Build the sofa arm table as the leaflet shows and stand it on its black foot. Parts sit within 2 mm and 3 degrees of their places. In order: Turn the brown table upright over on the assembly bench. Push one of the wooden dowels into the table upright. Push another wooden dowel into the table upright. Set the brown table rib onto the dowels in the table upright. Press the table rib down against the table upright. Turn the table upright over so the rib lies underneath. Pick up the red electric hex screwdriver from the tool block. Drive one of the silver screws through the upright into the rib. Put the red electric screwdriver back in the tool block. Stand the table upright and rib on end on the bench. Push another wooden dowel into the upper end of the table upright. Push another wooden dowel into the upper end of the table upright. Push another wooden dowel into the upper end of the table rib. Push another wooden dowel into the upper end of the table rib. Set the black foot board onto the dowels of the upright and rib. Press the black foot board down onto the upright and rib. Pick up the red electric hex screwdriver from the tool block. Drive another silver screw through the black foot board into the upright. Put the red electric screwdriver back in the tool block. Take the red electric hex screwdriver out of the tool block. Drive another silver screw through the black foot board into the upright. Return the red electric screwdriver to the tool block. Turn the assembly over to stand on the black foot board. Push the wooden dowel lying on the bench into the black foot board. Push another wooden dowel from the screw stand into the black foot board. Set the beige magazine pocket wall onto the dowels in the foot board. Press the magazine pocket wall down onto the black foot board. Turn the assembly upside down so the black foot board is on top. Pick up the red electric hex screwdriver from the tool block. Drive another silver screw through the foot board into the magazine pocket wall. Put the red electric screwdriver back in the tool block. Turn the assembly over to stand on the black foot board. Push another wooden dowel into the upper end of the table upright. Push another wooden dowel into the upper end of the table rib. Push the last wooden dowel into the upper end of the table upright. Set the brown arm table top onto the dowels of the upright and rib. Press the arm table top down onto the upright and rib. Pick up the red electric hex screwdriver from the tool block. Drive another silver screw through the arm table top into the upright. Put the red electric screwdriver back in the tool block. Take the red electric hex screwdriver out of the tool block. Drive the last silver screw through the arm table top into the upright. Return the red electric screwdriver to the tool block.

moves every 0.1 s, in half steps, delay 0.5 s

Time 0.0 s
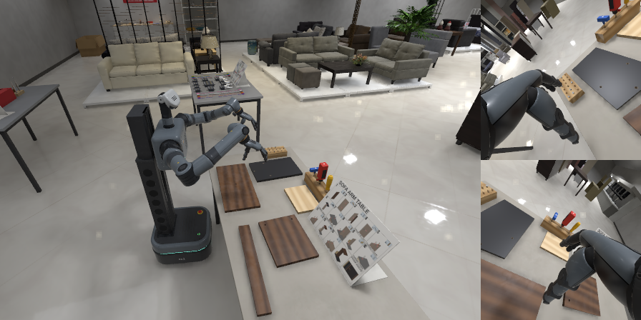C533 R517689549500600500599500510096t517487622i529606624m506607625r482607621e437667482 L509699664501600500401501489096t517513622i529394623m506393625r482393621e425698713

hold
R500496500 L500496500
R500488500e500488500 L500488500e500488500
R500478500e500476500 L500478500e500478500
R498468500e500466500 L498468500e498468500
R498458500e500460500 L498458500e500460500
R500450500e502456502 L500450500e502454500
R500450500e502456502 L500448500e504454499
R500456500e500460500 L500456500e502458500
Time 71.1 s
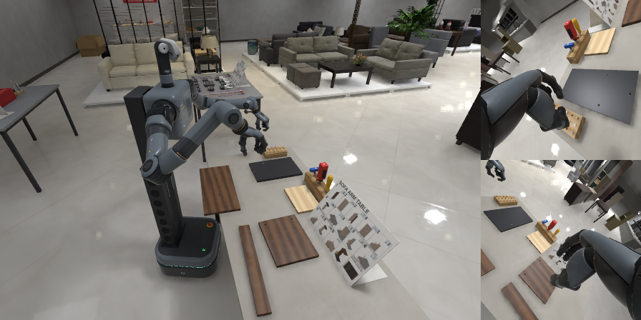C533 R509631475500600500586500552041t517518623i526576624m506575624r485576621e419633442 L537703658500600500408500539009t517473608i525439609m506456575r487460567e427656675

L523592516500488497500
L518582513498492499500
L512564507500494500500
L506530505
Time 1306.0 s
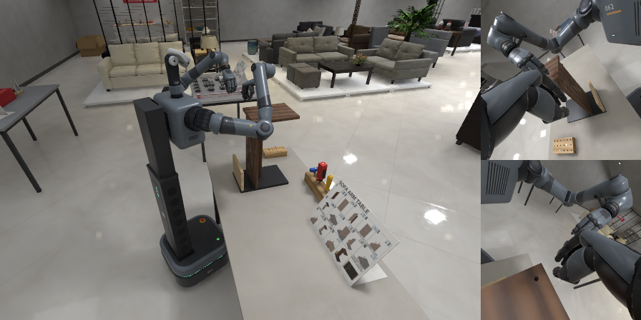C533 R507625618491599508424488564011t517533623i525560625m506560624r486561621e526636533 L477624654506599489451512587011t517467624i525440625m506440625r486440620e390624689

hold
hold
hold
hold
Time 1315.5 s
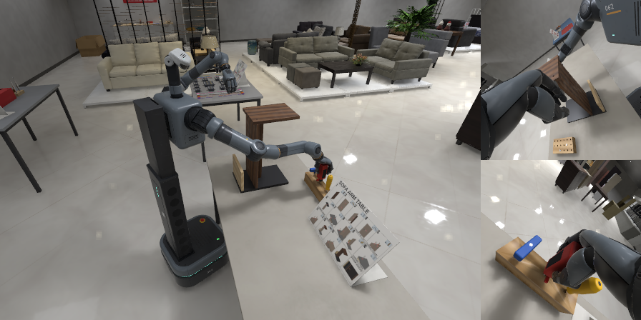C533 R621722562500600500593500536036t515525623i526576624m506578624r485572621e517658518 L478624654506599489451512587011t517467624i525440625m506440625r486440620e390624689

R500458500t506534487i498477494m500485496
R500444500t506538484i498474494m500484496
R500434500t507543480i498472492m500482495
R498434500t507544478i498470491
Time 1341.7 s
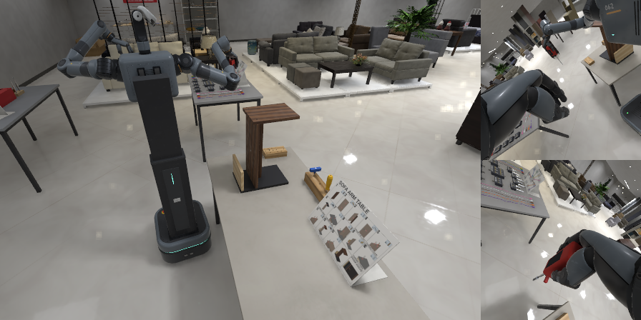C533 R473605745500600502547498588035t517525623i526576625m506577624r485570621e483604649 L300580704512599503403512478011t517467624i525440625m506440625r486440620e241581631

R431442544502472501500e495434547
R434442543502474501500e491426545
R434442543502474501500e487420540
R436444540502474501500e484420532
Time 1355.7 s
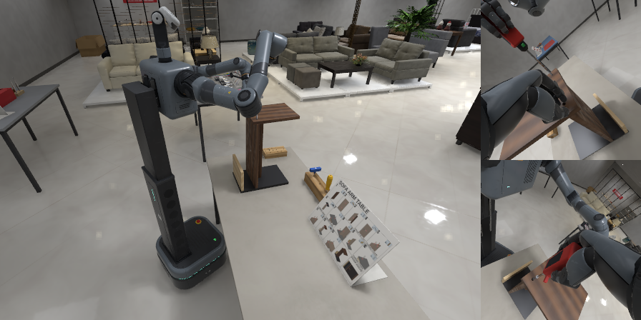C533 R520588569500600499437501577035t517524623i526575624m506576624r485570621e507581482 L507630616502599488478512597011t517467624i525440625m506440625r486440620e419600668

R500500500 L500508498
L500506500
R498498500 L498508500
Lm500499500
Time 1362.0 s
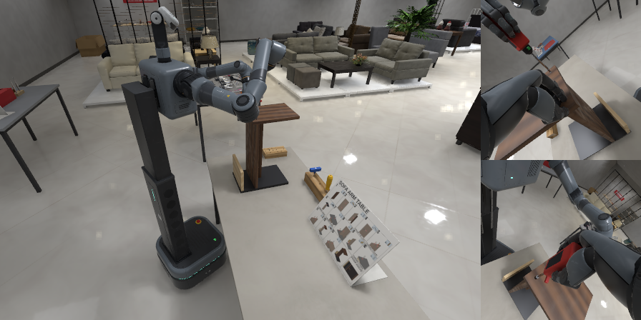C533 R519596569501600499435501576035t516524623i526575624m506577624r485570621e505586481 L508635616504599487478513597011t517467624i525438625m506440625r486440620e420602667

R505512503t514546478m499482495 Li500501500m500497501
R505512503m499482495
R505512503m499482494
R505514503 Li500502500
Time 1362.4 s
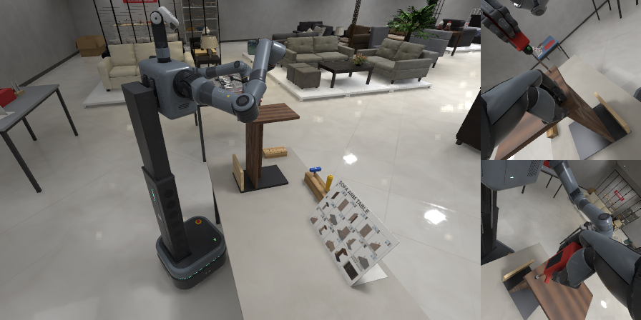C533 R519596569501600499435501576035t516524623i526575624m506577624r485570621e505586481 L508635616504599487478513597011t517467624i525438625m506441625r486440620e420602667

hold
Li500502500
hold
R505514503 Li500502499
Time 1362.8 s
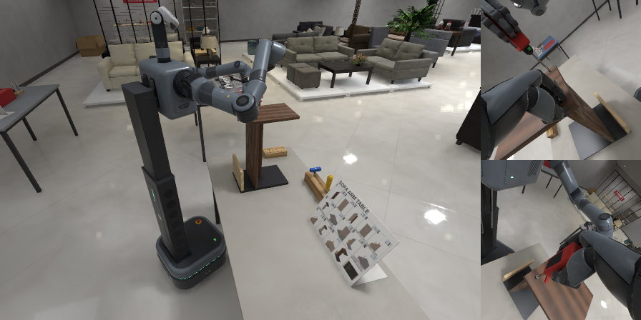C533 R519597569501600499435501576035t516524623i526575624m506577624r485570621e505586481 L508635616504599487478513597011t517467624i525438625m506440624r486440620e420602667

Lt501498500
Li500502499
R505514503t515546477m499482494 Li500503500m500498502
Rm499482494
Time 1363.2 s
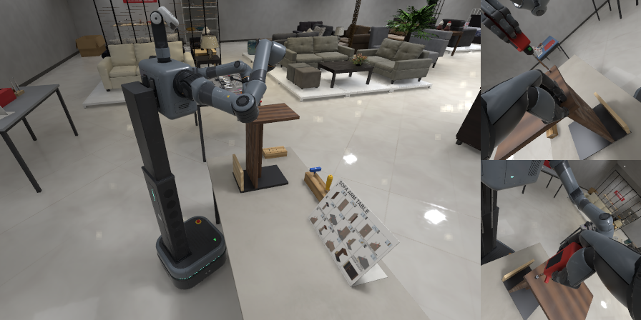C533 R519597569501600499435501576035t516524623i526575624m506577624r485570621e505586481 L508635616503599487478513597011t517467624i525439625m506440625r486440620e420602667

Rm499482494
Rm499482494
R505514503m499482494
Rm499482494
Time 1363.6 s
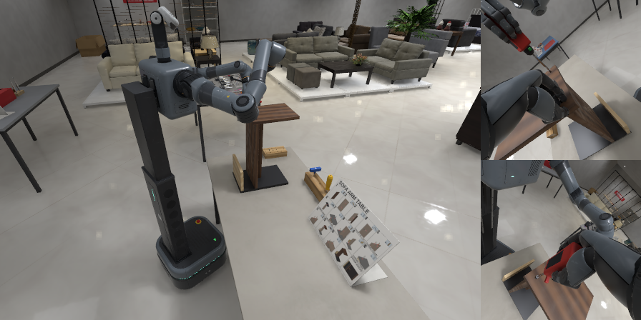C533 R519597569501600499435501576035t516524623i526575624m506577624r485570621e505586481 L508635616504599487478513597011t517467624i525439624m506440624r486440620e420602667

Rm499482494
Rm499482494
R507514504m499482494 Li500500499
Rm499482494
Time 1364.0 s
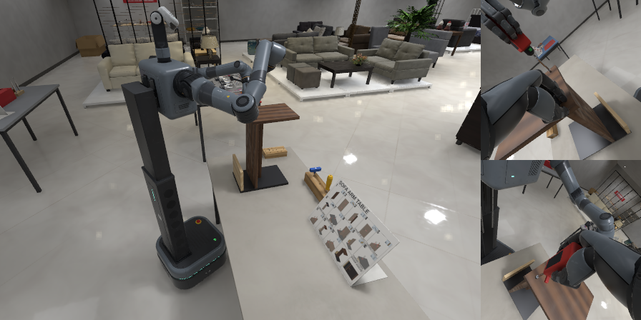C533 R519597569501600499435501576035t516524623i526575624m506577624r485570621e505587481 L508635616504599487478513597010t517467624i525440625m506440625r486440620e420602667

Rm499482494
Rm499482494 Li500499500
R505514503m499482494 Lt501499499i500499501
Rm499482494
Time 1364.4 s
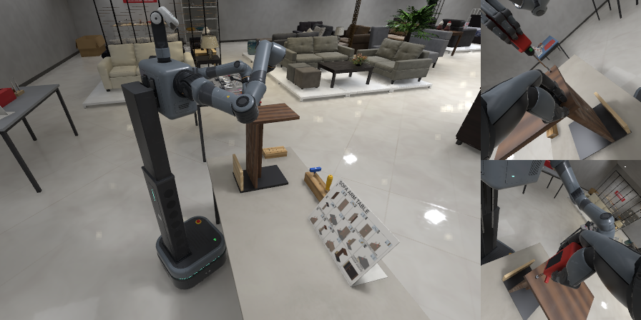C533 R519598569501600499434501575035t516524623i526575624m506577624r485570621e505587481 L508635616504599487478513597010t517467624i525441625m506440625r486440620e420602667

Rm499482494
Rm499482494 Lm500497501
Rm499482494 Lt500499500
R505514503m499482494
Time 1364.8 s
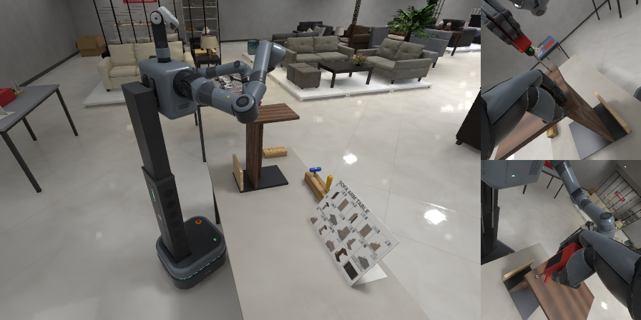C533 R519598569500600499434501575035t516524623i526575624m506577624r485570621e505587481 L508635616504599488478513597010t517467624i525441624m506440625r486440620e420602667

Rm499481494 Li500499500
Rm499481495
Rm499481495
R508514502m499481495
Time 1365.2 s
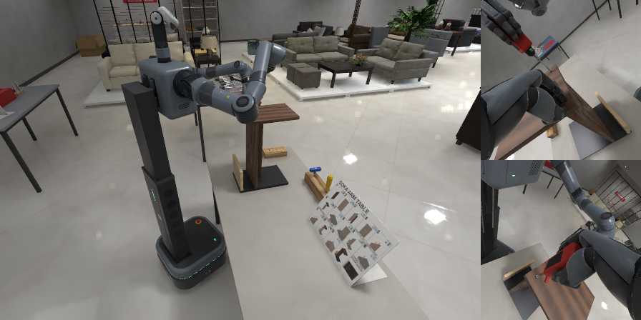C533 R519598569500600499434501575035t516524623i526575624m506577624r485570621e505587481 L508635616504599487478513597010t517466623i525440624m506440625r486440620e420602667

Rm499481494 Li500499501m500498502
Rt516546477m499481494
Rm499481494
R505514503m499481494 Lt500500501i500498501
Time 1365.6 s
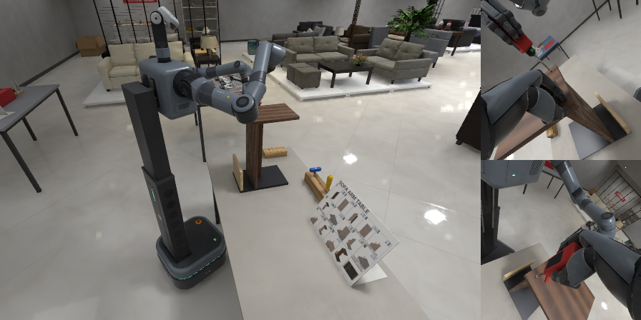C533 R519599569500600499434501575035t516524623i526575624m506577624r485570621e505587481 L508635616503599487478513597010t517466623i525440624m506439624r486440620e420602667

Rm499481494
Rm499481494 Lm500498501
Rm499481494
Rm499481494
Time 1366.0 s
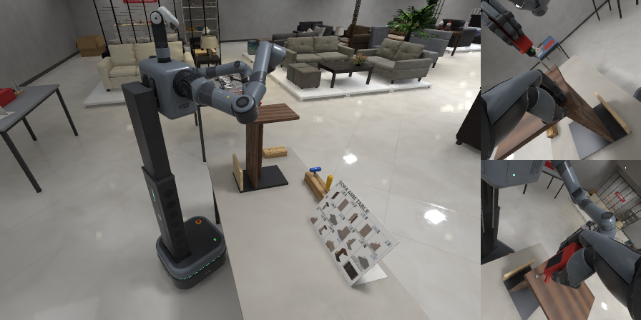C533 R519599569500600500434501575035t516524623i526575624m506577624r485570621e505587481 L508635616504599487478513597010t517466623i525440625m506439625r486440620e420602667

R506512501m499481494 Lt500501499i500497500m500499501
Rm499481494
Rm499481494
Rm499481494 Lt500501500
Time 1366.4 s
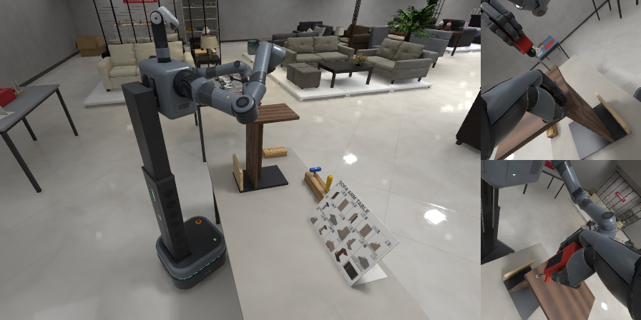C533 R519599569500600500434501575035t516524623i526575624m506577624r485570621e505588481 L508635616504599487478513597010t517466624i525440625m506439625r486440620e420602667

Rm499481494
Rm499481494 Lt500497499i500501500m500501500
Rm499481494 Lt501490497i500504499m500503499
Rm498481494 Lt502485495i499507497m500504498
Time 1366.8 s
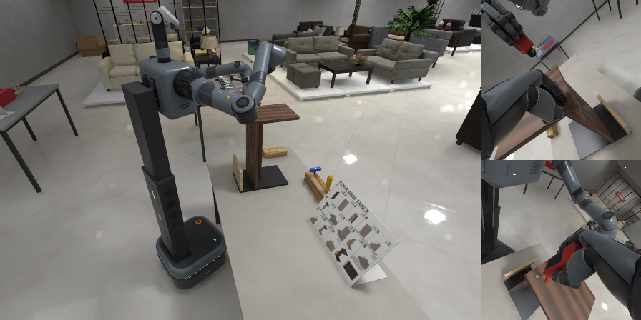C533 R519600569500600499434501575035t515524623i526575624m506578624r485570621e505588480 L508635616504599487478513597010t517467623i525440624m506439624r486440620e420602667

Rm498481494 Lt502485495i499508497
Rm498481494 Lr500505500
Rm498481494 Lm500501500
Rm498481494 L501514496t502491497i500503500
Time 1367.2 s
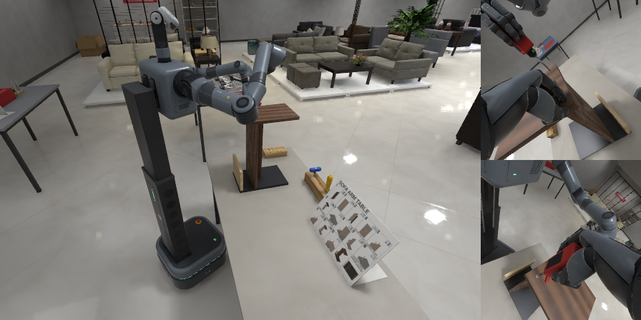C533 R519600569500600499434501575035t515524623i526575624m506578624r485570621e505588480 L508635616504599487478513597011t517467623i525440624m506440624r486440620e420602667

Rm498481494
Rt517546476m498481494 Lt501493498i500501500m500499501
Rm498481494 Lt501496499i500498501m500498501
Ri498473492m498481494 Lt501499500i500497501
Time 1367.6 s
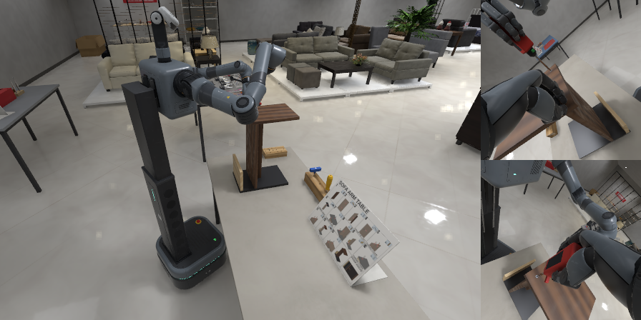C533 R519600569500600499434501575035t515524623i526575624m506578624r485570621e505588481 L508635617503599488478513597000t517461621i524445622m506443622r486440621e420602667

Rm498480494 Lt501501500i500496501m500497501
Rm498480494 Lt500503501i500495502
R506510501m498480494 Lt500504501i500494502m500496502
R506512501m498480494 Lt500503501i500495502m500497502
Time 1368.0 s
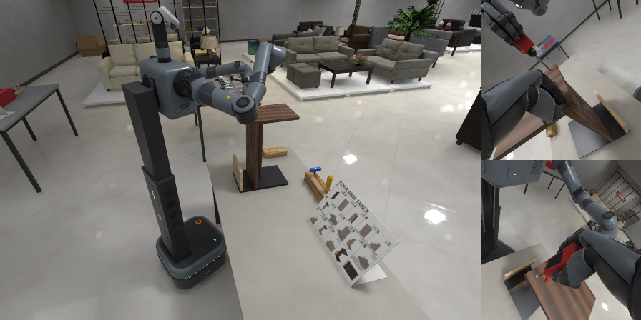C533 R519600569500600499433501575035t514524623i526574624m506578624r485570621e505588481 L508635616503599488478513597000t517461622i524446622m506444623r487445620e420602667

Rm498480494 Lt501502501
Rm498480494 Lm500498501
Rm498480494 Lt501501500i500496501
Rt519547476m498480494
Rm498480494
R506512501m498480494 Lt501500500i500497501
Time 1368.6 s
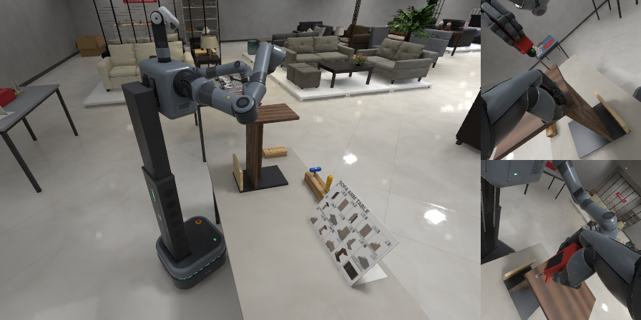C533 R519600569500600499433501574035t514524623i526574624m506578624r485570621e505588481 L508635616503599488478513597001t517461622i524445622m506443623r487445620e420602667

Rm498480494 Lt501495499i500500501m500500501
Rm498480494 Lt502491497i500502500m500501500
Rm498480494 Lt502490497
Rm498480494 Lt502492498i500501500
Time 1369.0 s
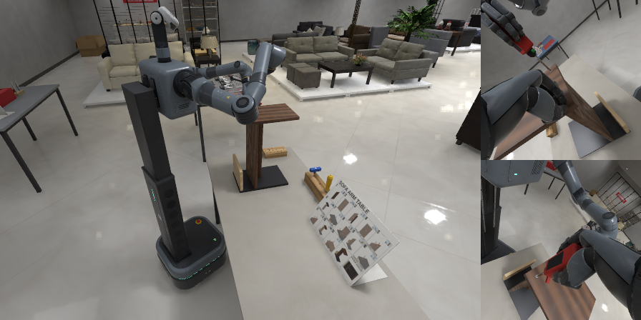C533 R519600569500600500433501574035t513524623i526574624m506578624r485570621e505588481 L508635616503599488478513597001t517461621i524445622m506443623r487445620e420602667

Rm498480494 Lt501495498i500499500m500499500
Rm498480494 Lt501498500i500498501m500498501
Rm498480494 Lt501500500i500497501
Rm498480494 Lt501501500m500498501
Rm498480494 Lt501502500i500496501
Rm498480494 Lt501503501
R506514501m498480494 Lt501500500i500497501
Rm498480494 Lt501495499i500500501m500499501
Rm498480494 Lt502492498i500502500m500501500
R505516503t519547475m498480494
Rm498480494 Lt502493498i500501500m500500501
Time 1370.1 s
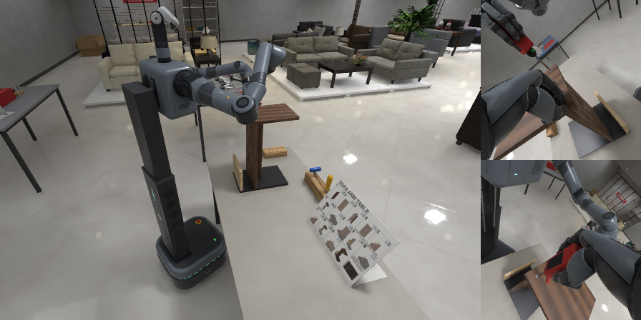C533 R519600569500600500433501574035t513524623i526574624m506578624r485570621e505588481 L508635616503599488478513597001t517462621i524445622m506443623r487445620e420602667

Rm498480494 Lt501497499i500499501m500499501
R508518502m498480494 Lt501499500i500498501m500498501
Rm498480494 Lt501501500i500497501m500497501
Rt509546477m500482495 Lt501502501i500496501
Lt501503501i500495501m500497501
hold
R506516499
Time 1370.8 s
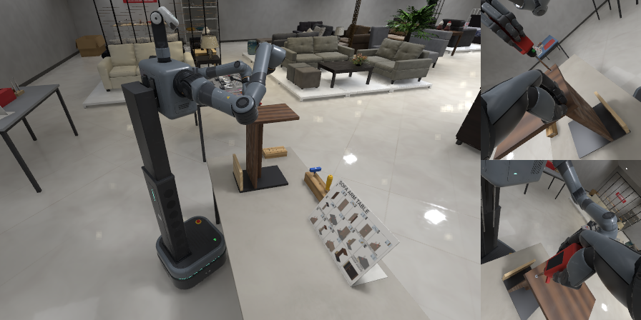C533 R519600569501600500433501574035t513524623i526574624m506578624r485570621e505588481 L507635616503599488478513597000t516461622i524445623m506444623r487445620e420602667

Rt515545479 Lt501501500i500498501
R506516499 Lt501498500i500500501m500499501
Lt501497499
Rt516545478 Lt501495498i500501500m500500501
Lt501497499i500499500
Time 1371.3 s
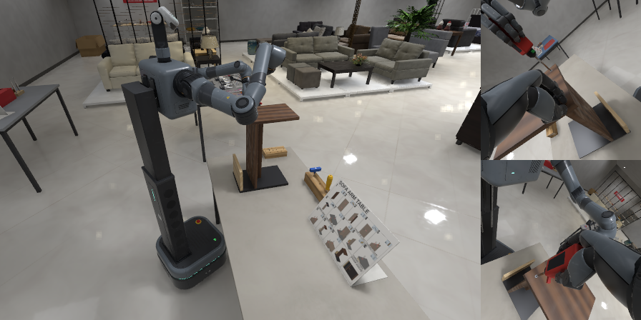C533 R519600569500600500435500576035t508525622i526574624m506579624r485571621e504588480 L507635616504599488478513597002t516461622i524444623m506443623r487445620e420602667

Lt501499500i500498501m500499501
Lt501500501i500497501m500498501
Rt517545478
Lt501502501
R506518499 Lt501503501i500497501m500498501
Lt501504501i500496501
Rt513545478 Lt501505501
hold
R508520502
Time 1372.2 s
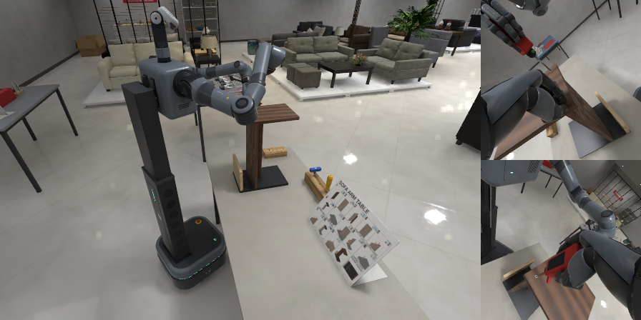C533 R519600569500600500435500576035t509525622i526574624m506579624r485571621e504588480 L507635616504599488478513597002t516461622i524444623m506442623r487445620e420602667

Lt501501501i500499501m500499501r500495500
R506520499 Lt501497499i500501500
Lt501495499m500500501
Lt501497499
Lt501499500i500500501r501505500
Lt500500501i500499501
Lt500501501i500498501m500499501
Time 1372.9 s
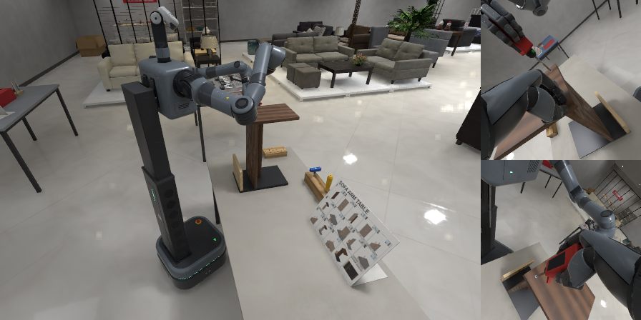C533 R519600569500600500436500577035t508525622i526574624m506579624r485571621e504589480 L507635616504599488478513597002t517462622i524443623m506442623r486441620e420602667

Lt500502501
hold
Lt500504501i500497501m500498501
hold
Lr500498501
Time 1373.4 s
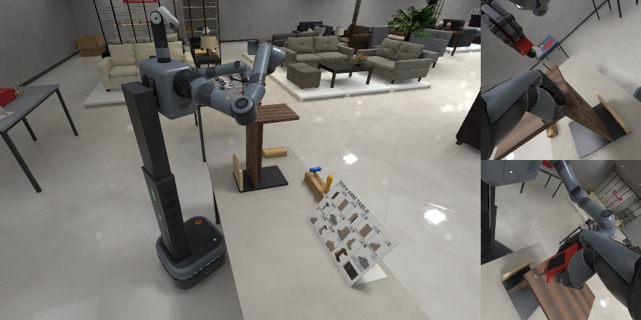C533 R519600569500600500436500577035t508525622i526574624m506579624r485571621e504589480 L507635616504599488478513597002t517462622i524444623m506443624r487443621e420602667

Lr500494500
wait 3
R508522502
hold
Lm500497501
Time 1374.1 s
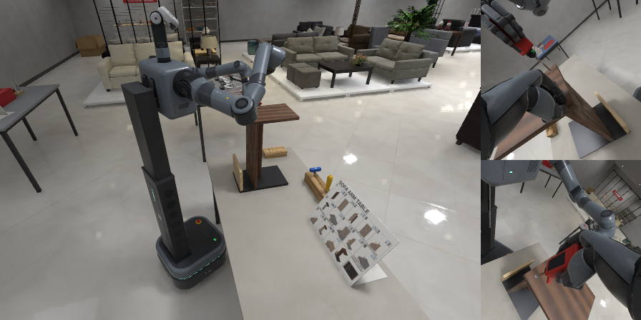C533 R519600569500600500436500577035t508525622i526574624m506580624r485571621e504589480 L507635616504599488478513597002t517461622i524443623m506443624r486442621e420602667

hold
hold
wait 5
R506516499
R504512499
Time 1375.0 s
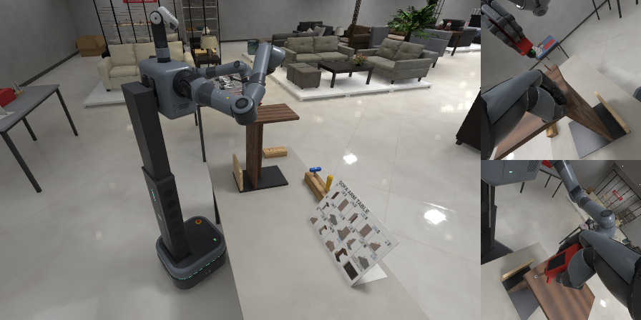C533 R519600569500600500436500577035t508525622i526574624m506580624r485571621e504589480 L507635616504599488478513597002t517461622i524443624m506442624r486439620e420602667

R502508500
R502504500
R502502500
R502498500
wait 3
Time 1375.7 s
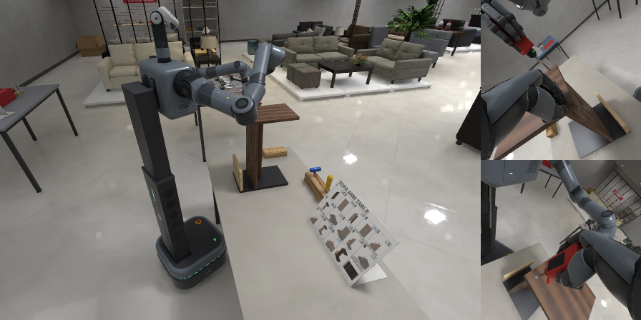C533 R518600569500600500436500577035t508525622i526574624m506580624r485571621e504588480 L507635616503599488478513597003t517462622i524443623m506442624r486439620e420602667

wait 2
R507500504
hold
R506500501
R506500501500502498500
hold
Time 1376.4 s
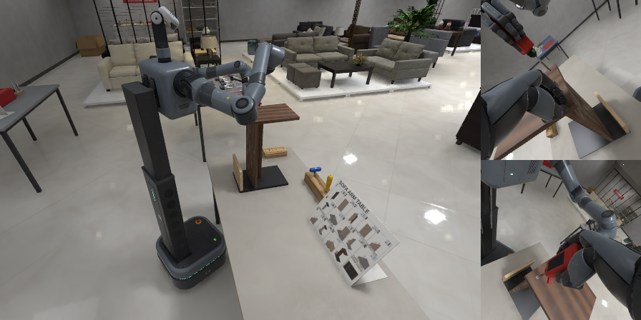C533 R518600569500600499436501577035t508525622i526574624m506580625r485571621e504588480 L508635616503599488478513597003t517462622i524443624m506442624r486439620e420602667

R504500501
hold
R504496501
R504494501
R504492501
